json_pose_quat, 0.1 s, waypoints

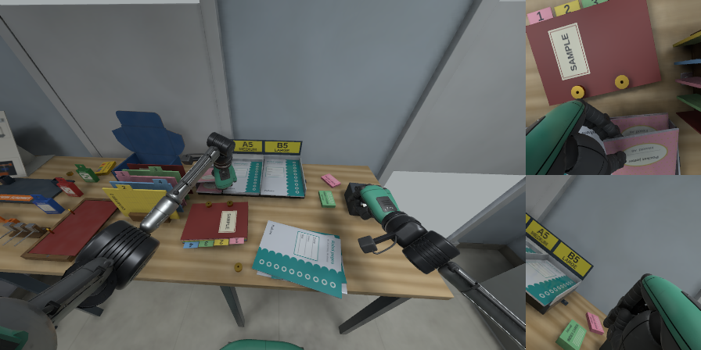R 475 -247 996, 62 10 -77, 76 13 63, 0, tips 21 44 80, 18 48 125, 6 44 75, -10 40 66, -22 39 60. L 613 213 942, 68 42 -60, 53 29 80, 8, tips 16 -35 124, 23 -58 126, 7 -59 126, -10 -43 56, -22 -42 51. Base. Head 3 38. Camera 105 5 1403, 76 4 -65, 5 -100 0
{"right": {"position": [0.475, -0.247, 0.996], "rotation": [0.218, 0.606, 0.721, 0.256], "gripper": 0.000, "thumb": [0.021, 0.044, 0.080], "index": [0.018, 0.048, 0.125], "middle": [0.006, 0.044, 0.075], "ring": [-0.010, 0.040, 0.066], "little": [-0.022, 0.039, 0.060]}, "left": {"position": [0.613, 0.213, 0.942], "rotation": [0.213, 0.449, 0.773, 0.394], "gripper": 0.008, "thumb": [0.016, -0.035, 0.124], "index": [0.023, -0.058, 0.126], "middle": [0.007, -0.059, 0.126], "ring": [-0.010, -0.043, 0.056], "little": [-0.022, -0.042, 0.051]}, "base": [0.000, 0.000, 0.000], "head": [0.052, 0.663]}

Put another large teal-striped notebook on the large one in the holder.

{"right": {"rotation": [0.216, 0.604, 0.724, 0.254], "thumb": [0.021, 0.045, 0.081], "index": [0.017, 0.048, 0.125], "middle": [0.006, 0.044, 0.074]}, "left": {"position": [0.607, 0.195, 0.943], "rotation": [0.217, 0.443, 0.776, 0.393], "gripper": 0.015, "thumb": [0.016, -0.032, 0.124], "index": [0.024, -0.062, 0.126], "middle": [0.007, -0.062, 0.126], "ring": [-0.010, -0.041, 0.062], "little": [-0.021, -0.040, 0.056]}, "base": [0.001, 0.001, 0.000], "head": [0.055, 0.662]}
